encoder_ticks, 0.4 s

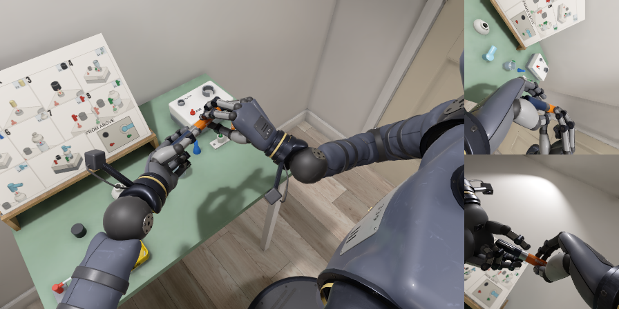R joints 24 26 -62 134 -58 -60 66, 474 -10 316, 92 21 -33, 31 12 94, 13, tips 14 30 125, 23 58 125, 5 58 125, -10 43 56, -22 42 51. L joints 55 60 -67 124 -101 21 -55, 479 39 305, 0 -99 14, -71 10 70, 32, tips 15 -24 125, 24 -71 125, 7 -70 126, -10 -40 66, -21 -39 59. Torso joints 730. Base. Camera 136 288 786, 41 -45 -80, -73 -68 1
2318,2345,1342,3575,1387,1369,2801,13,14,30,125,23,58,125,5,58,125,-10,43,56,-22,42,51,2678,2727,1280,3458,897,2286,1420,32,15,-24,125,24,-71,125,7,-70,126,-10,-40,66,-21,-39,59,730,0,0,2048

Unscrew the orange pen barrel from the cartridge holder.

2318,2345,1342,3575,1387,1369,2801,0,18,63,111,21,43,119,5,43,117,-11,42,56,-21,41,51,2674,2723,1284,3463,864,2290,1447,16,15,-31,125,24,-64,125,7,-60,126,-10,-40,66,-22,-39,59,730,0,0,2048
